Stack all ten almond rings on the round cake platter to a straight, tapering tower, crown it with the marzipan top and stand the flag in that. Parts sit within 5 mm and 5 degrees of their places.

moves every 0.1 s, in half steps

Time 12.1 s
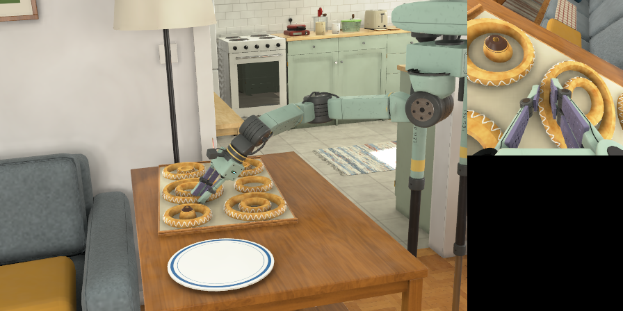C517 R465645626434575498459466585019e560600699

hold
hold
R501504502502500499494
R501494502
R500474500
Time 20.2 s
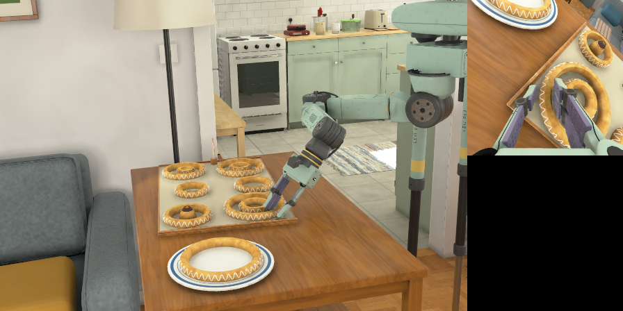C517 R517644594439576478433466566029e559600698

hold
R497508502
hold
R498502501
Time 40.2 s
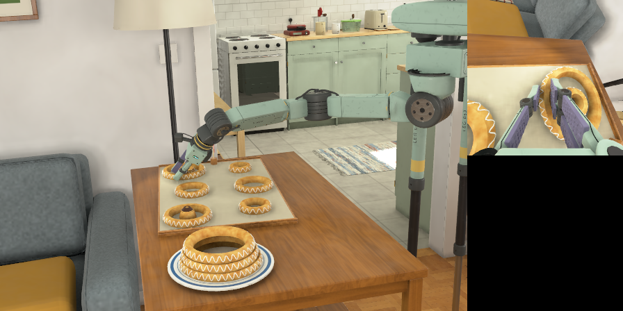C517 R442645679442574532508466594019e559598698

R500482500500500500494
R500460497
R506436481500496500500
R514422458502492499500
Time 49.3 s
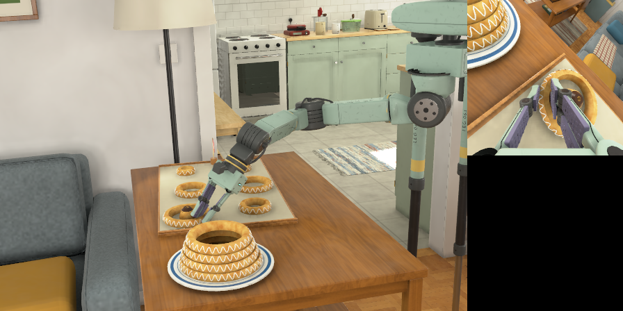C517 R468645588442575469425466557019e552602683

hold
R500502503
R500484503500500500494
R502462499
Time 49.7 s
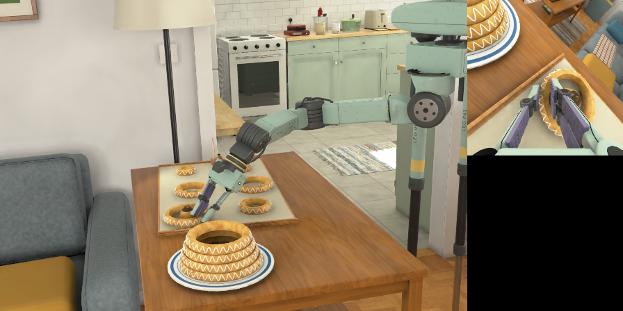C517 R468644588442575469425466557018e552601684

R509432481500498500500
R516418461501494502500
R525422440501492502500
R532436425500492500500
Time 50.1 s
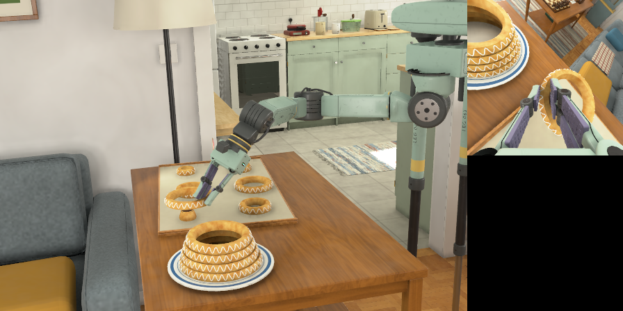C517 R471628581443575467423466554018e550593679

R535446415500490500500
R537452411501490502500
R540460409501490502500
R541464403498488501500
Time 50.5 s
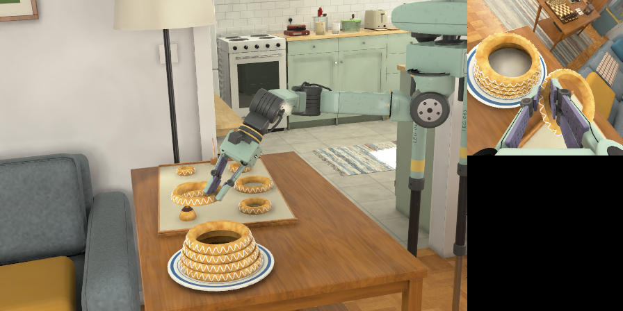C517 R480617559446575462419466547018e546587667

R540472405498488501500
R541476403500490500500
R543486402500490500500
R541496403498490501500
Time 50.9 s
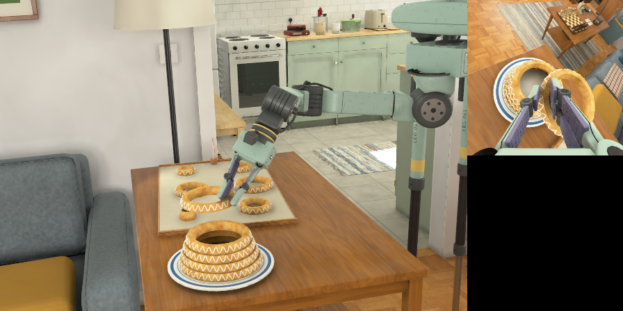C517 R488613541449576459416466542018e545583651

R535510418498492501500
R529520434
R518526460501496502500
R508526480
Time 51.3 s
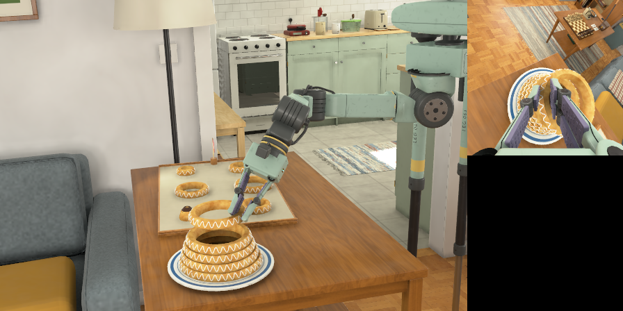C517 R494618526451575457414465538018e545584640

R504522492
R503516498
R500510500
R498506501
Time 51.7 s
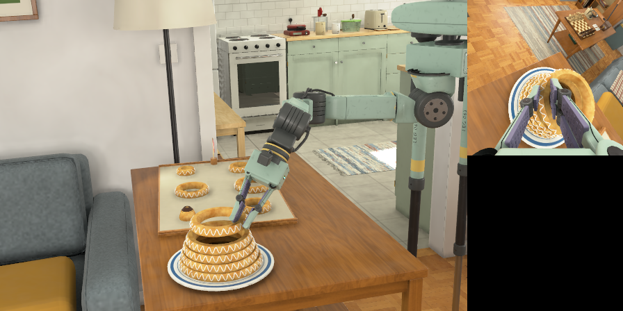C517 R494621525451575456414466537018e545586639

hold
hold
hold
R501512502502500499500
R503524500
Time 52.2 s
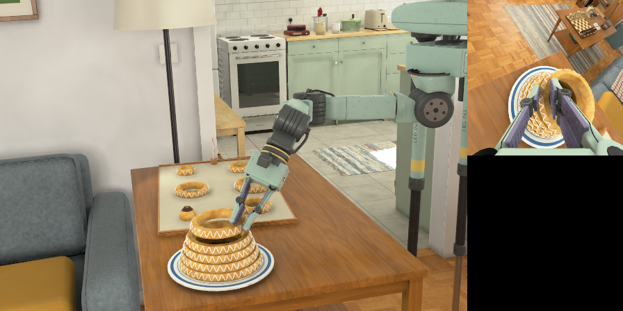C517 R495622525451576457414466537018e545587639

R502524499502500499500
R500514500502500499500
R500508500
R500504500502500499510
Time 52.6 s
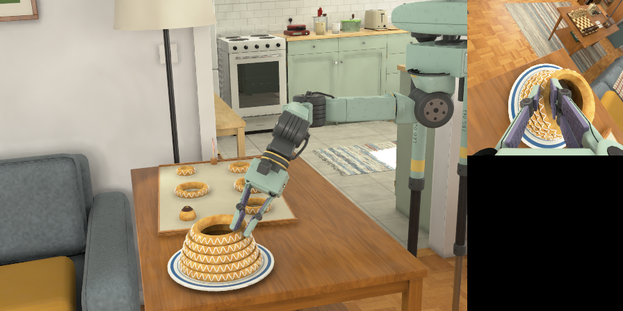C517 R495626525452577457413466537018e545588639

R500502500502500499507
hold
hold
R503496500500500500505
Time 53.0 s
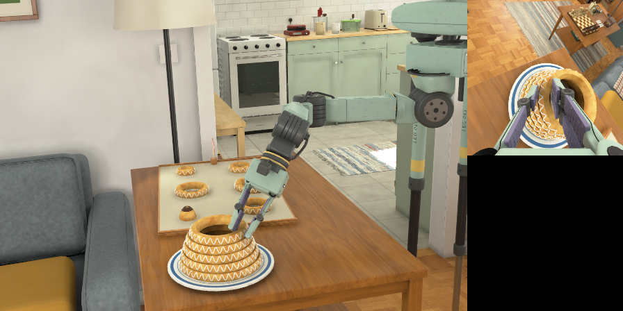C517 R495626525452577458413466537025e545588638

R511478505
R521458512
R531448539498506501500
R537452567500512500500
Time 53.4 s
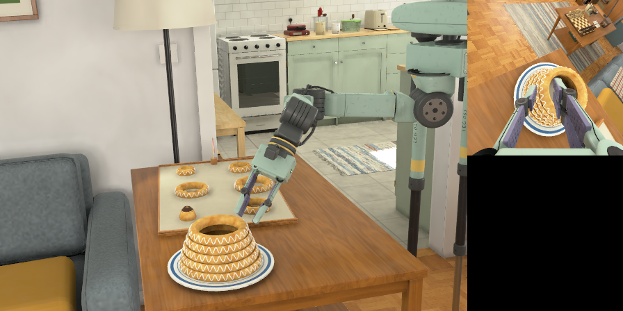C517 R499619529451577458414466538030e545584643

R536468590499516498500
R533482600500520497503
R530494607502522499500
R529498608502522499500e511498581
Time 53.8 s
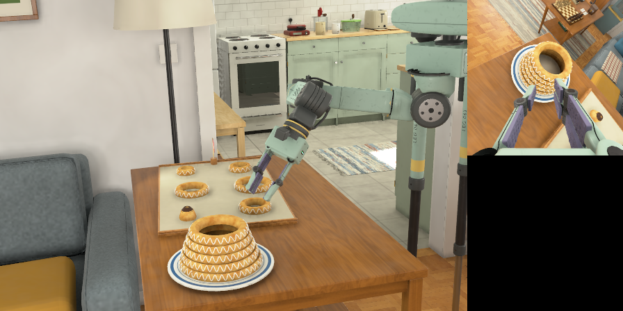C517 R507614553445576466421466551033e546580660

R526502614502526499500
R525506613502526499500
R524510611502526499500
R522512612502528499500
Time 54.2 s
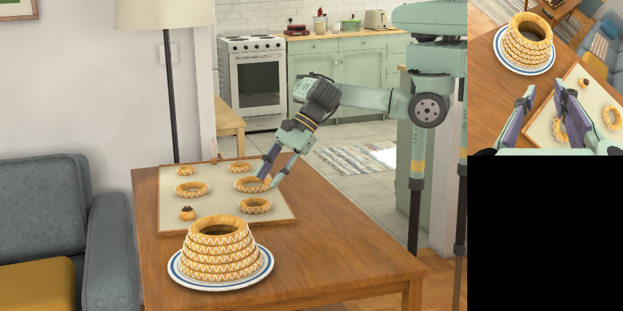C517 R512614573440576475431466563033e550581678

R521514614502528499500
R518514610502528499500
R518518613502528499500
R518520613502528499500
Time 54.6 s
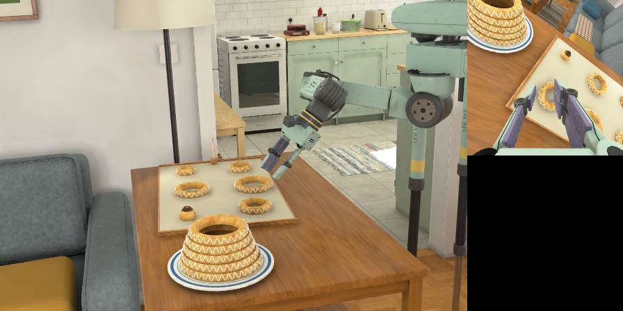C517 R516617597436576488445466576033e558581695

R516524614500526497500
R513526614500526497500
R508530610502524499500
R507534609502522499500
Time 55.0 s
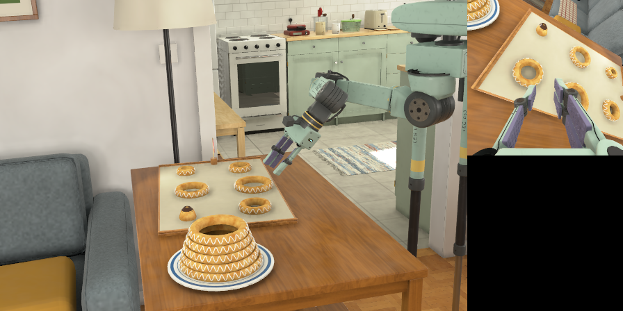C517 R519624625436577501461466586033e570585711

R501536593502518499500
R492538577502514499500
R486534549500510500500
R484528526500506500500
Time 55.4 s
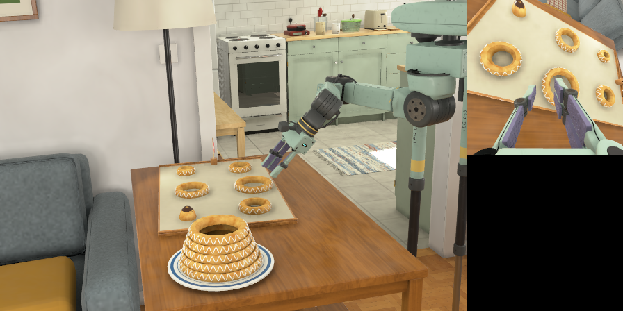C517 R518631639436577507469467589033e581590721

R485520511
R489514505
R493508500
R494506499
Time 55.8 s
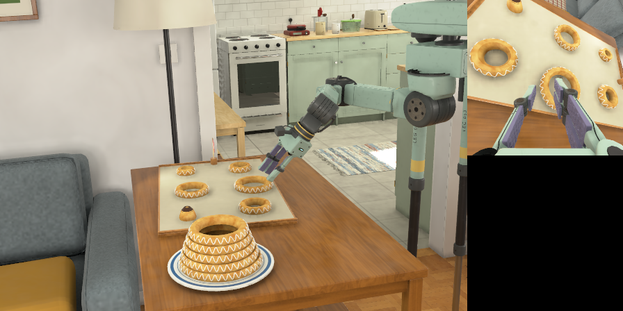C517 R515634640436577507469466589033e581591722

hold
hold
hold
R487514499500502500500
R473530500
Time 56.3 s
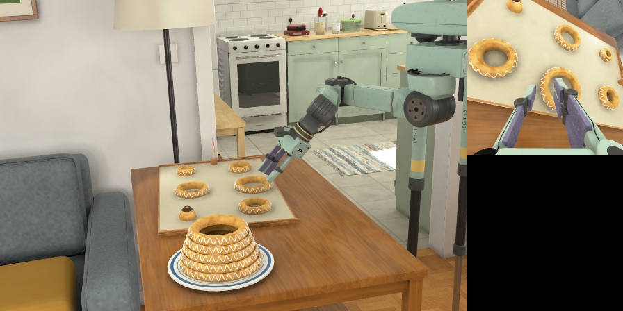C517 R515634640436577507469466589033e580592721

R467540502
R468536503
R472532503
R480524502500500500492
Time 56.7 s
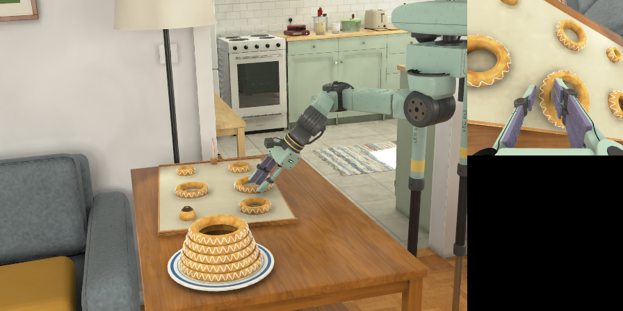C517 R508642640437577508470466589033e578596720

R490514503
R498510504
hold
hold
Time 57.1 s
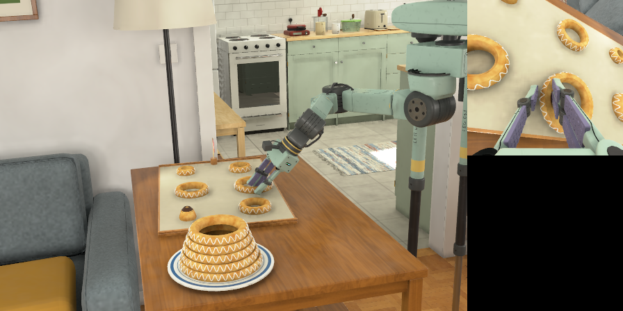C517 R506644640436577507470467589025e579597719

R499506506502500499489
hold
hold
hold
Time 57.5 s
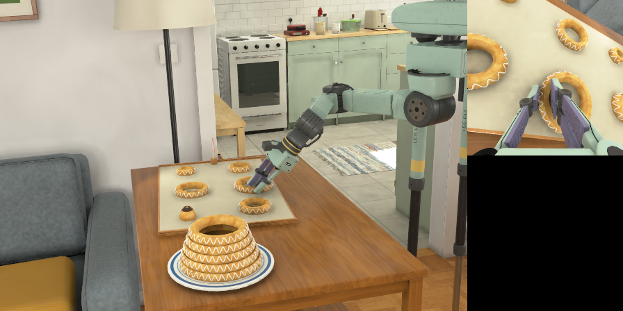C517 R506645640436577507470466589019e579597720

R500494500
R500472500502500499500
R497446482502498499500
R494430455500492500500
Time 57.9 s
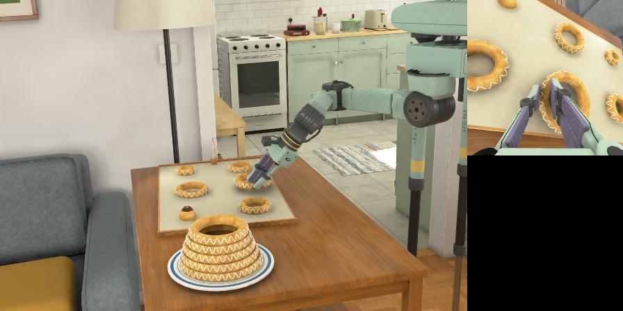C517 R506639639437577508469466589019e577594719

R490430425500488500500
R489438407501484502500
R488450398501482502500
R487456393500480500500
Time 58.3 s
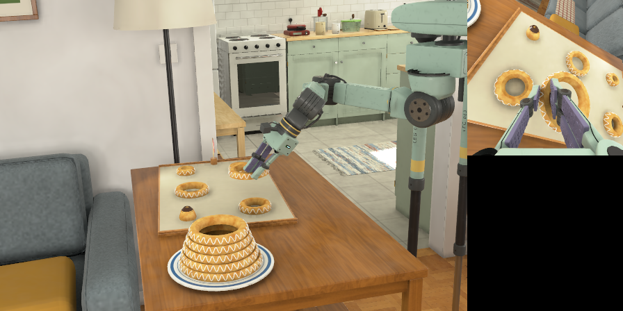C517 R504626620436577501460466585018e566587707

R487462393500480500500
R487464391498478501500
R488468388498478501500
R486470389500476503500
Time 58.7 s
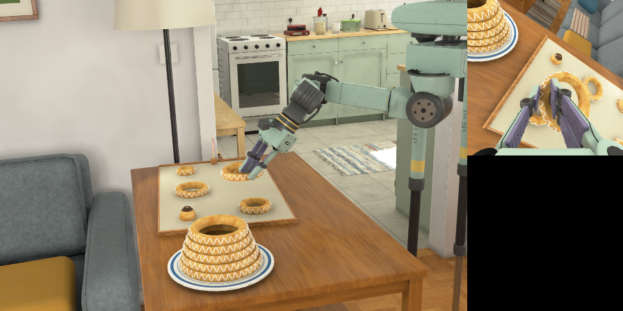C517 R501618597437577491447466578018e555582691

R486472389500476503500
R488474388500476500500
R488478388500476500500
R487480391498478501500
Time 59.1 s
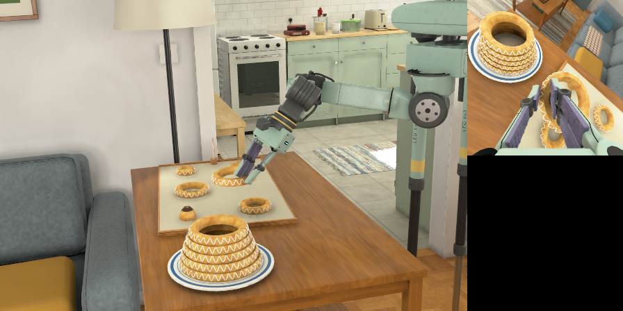C517 R498613573440578480434466567018e549579673

R486484389498478501500
R487486386500478503500
R487490386500480503500
R487496386498480501500
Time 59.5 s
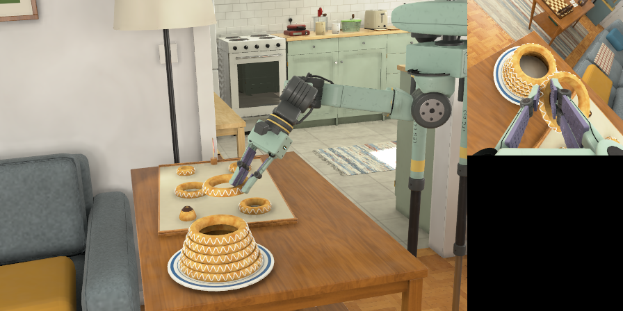C517 R495610552443577472426466557018e546578654

R487502393498482501500
R487512403500486503500
R489518424500490503500
R495526452498492501500
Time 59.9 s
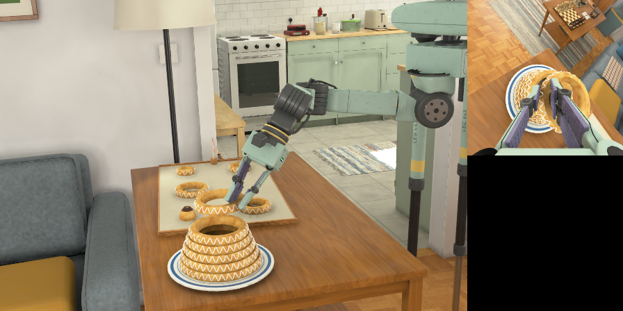C517 R493612528447577465419466548018e546579636

R495526476
R497520492498498501500
R499514498
R500510503
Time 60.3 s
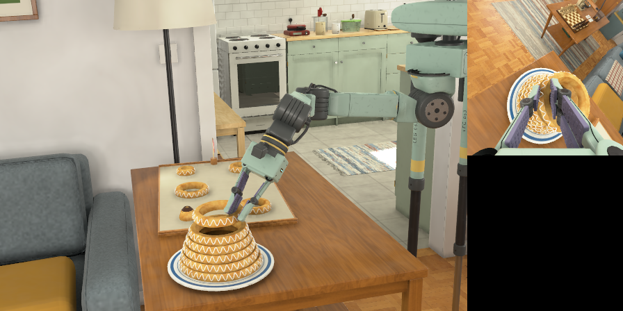C517 R492616524448577463418466546018e546582634

R500506503
hold
hold
hold
R499512498501500502500
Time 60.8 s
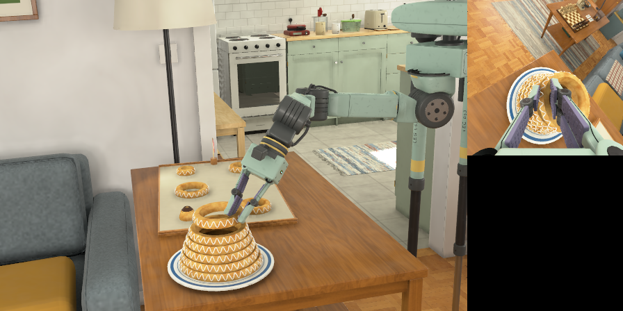C517 R492617525448577463418466546018e546583634

R499522498
R499522498
R500512500
R500506500
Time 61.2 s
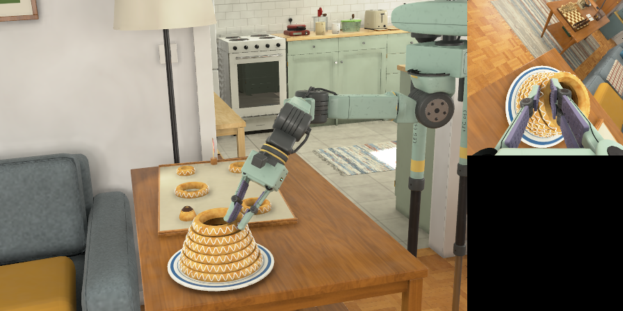C517 R492621524447577464418465546018e546584634

R500504500500500500510
R500502500500500500507
hold
hold
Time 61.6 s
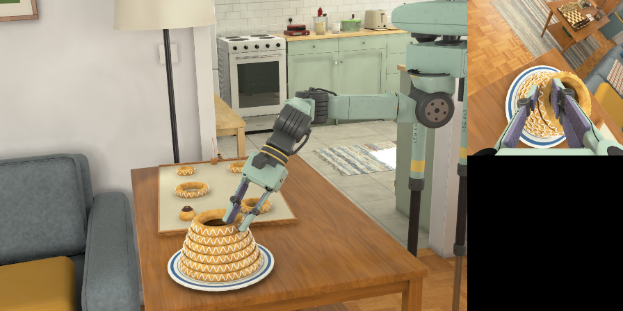C517 R492622524447577464418465546026e546585634

R503498500500500500505
R512478503
R520456510
R520448538498506501500
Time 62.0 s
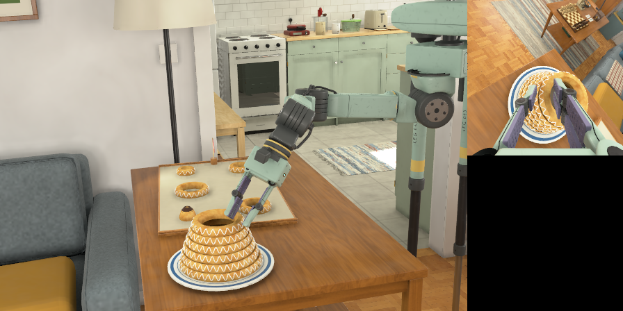C517 R494617525447577464418465546031e546582635

R515454568497512500500
R501470593494516499500
R491486607493520497540e498502593
R485498615493522497540e502510595
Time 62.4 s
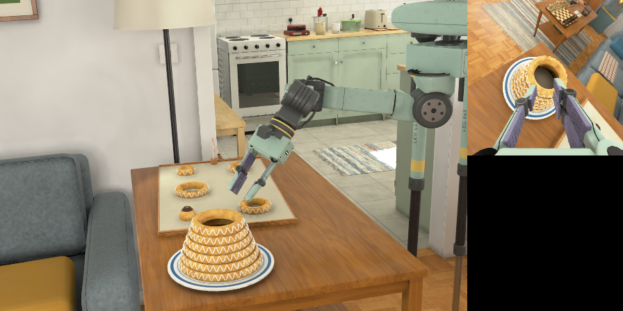C517 R496610544443575467424467556031e545579652

R482504615493524497540e506512587
R479510611493524497540
R478512612493526497540
R476514614492528496540
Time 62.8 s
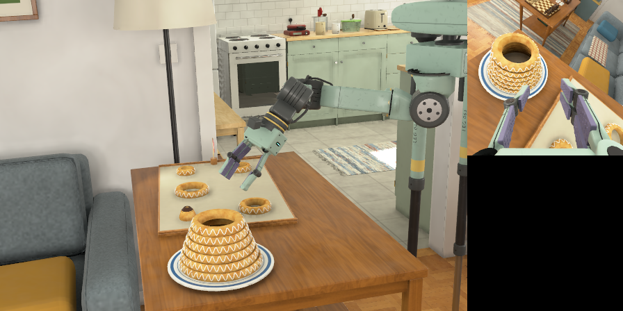C517 R492611568439574473435472570061e548582671

R475516615492528496540
R474518610493528497540
R472520612493528497540
R474520608493528497533
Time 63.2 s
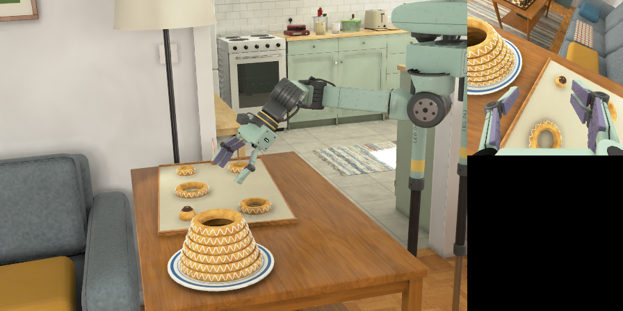C517 R486615592435574481450478584096e553587688

R471520607492528499500
R470524608492528499500
R469526607493526497500
R467530608493526497500
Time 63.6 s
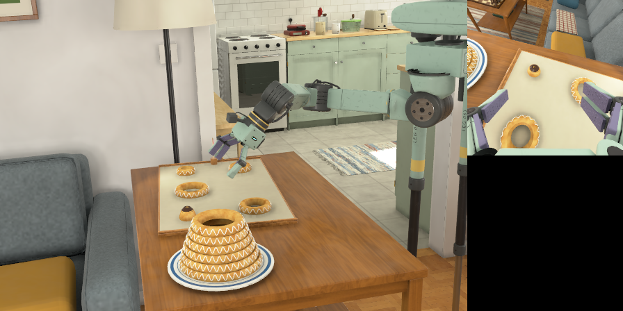C517 R480620615433574490468484593120e561592700

R466530603493524497500
R464534603493522497500
R460538598494522499500
R459542587494518499500
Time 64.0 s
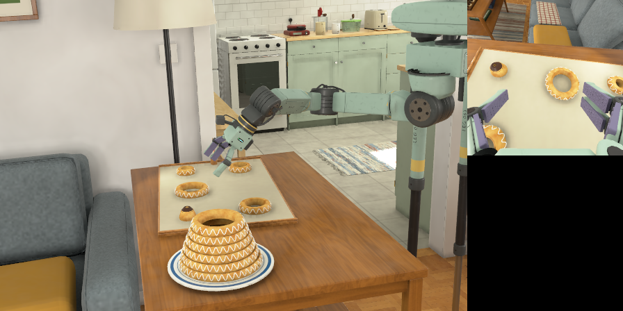C517 R473626635434575497482489598120e567597709

R462540567496514501500
R466532542497510500500
R474528522500506500500
R484520505500504500500
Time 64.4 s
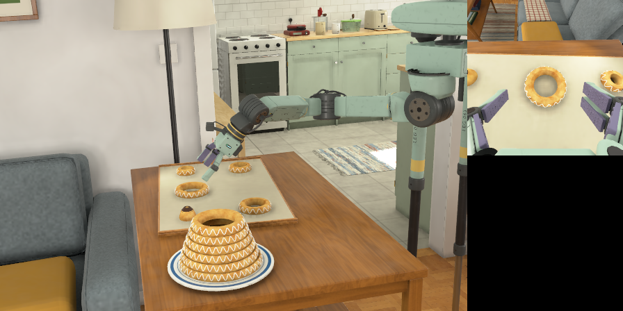C517 R465634647434575500492492599120e569602710

R490514503
R493508500
R496504501
R497502500
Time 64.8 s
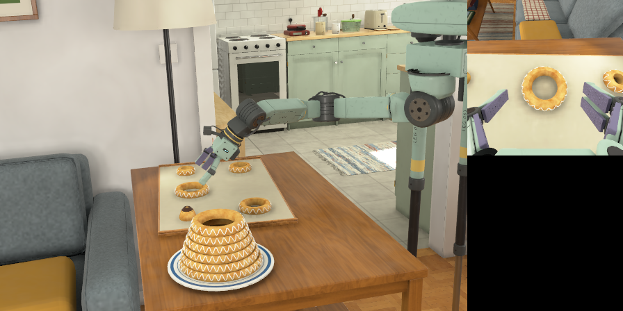C517 R463637648434575501493492599120e568603709

hold
hold
hold
R482518499
R464536499498498501500
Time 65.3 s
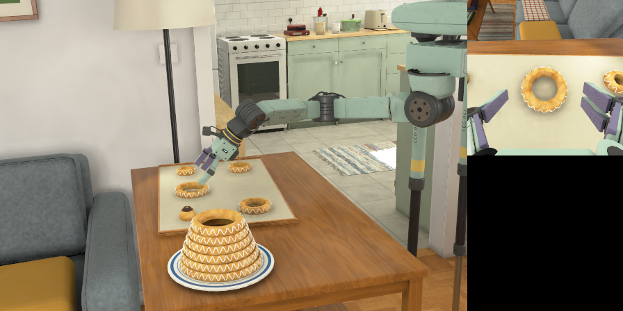C517 R462637648434575501493492599120e567603708

R463544500
R468538501
R477526499
R486516501
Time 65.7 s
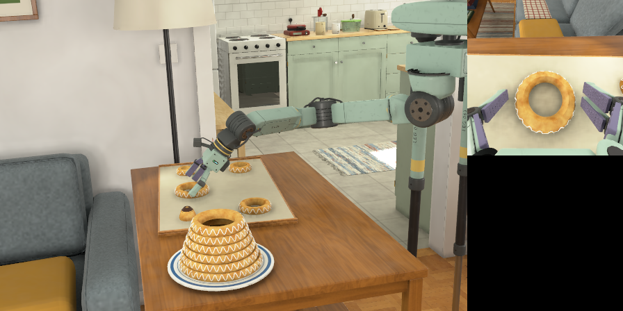C517 R455645647434575500492493599120e565607704

R494508502
R498502501
hold
R500500500500500500476
hold
